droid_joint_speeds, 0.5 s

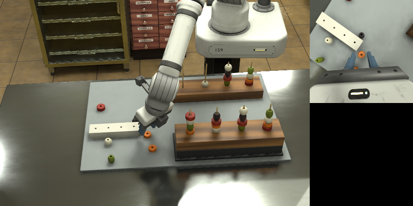R joints 20 54 70 -21 67 -55, 635 -283 947, -27 -26 -93, -71 70 1, 35. Torso joints 554. Camera 1651 -162 1930, -75 -7 -65, -6 100 -4

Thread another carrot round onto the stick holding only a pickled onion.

[0.00, 0.03, 0.03, -0.02, -0.08, 0.05, 0.68, 0.000]
